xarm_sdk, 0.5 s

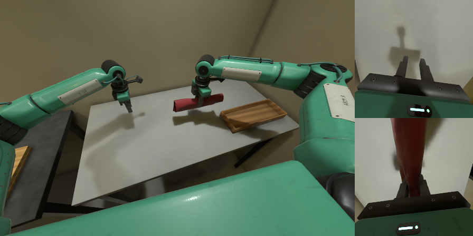R 570 -235 140, -1 1 -100, -99 -13 1, 23. L 626 132 132, 0 0 -100, -99 -13 0, 30. Base. Head -13 50. Camera 132 -18 585, 62 -14 -77, -22 -98 0
right.set_servo_cartesian([569.7, -234.6, 139.7, 179.6, 0.6, -82.5])
right.set_gripper_position(181)
left.set_servo_cartesian([626.1, 132.3, 132.3, -179.9, 0.1, -82.7])
left.set_gripper_position(230)
base.move(0.0, 0.0, 0.0)
head.move(-12.8, 49.9)

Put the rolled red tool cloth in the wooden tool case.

right.set_servo_cartesian([535.4, -352.2, 163.3, 179.5, 0.2, -83.5])
right.set_gripper_position(107)
left.set_servo_cartesian([626.1, 132.1, 132.9, -179.8, 0.0, -82.7])
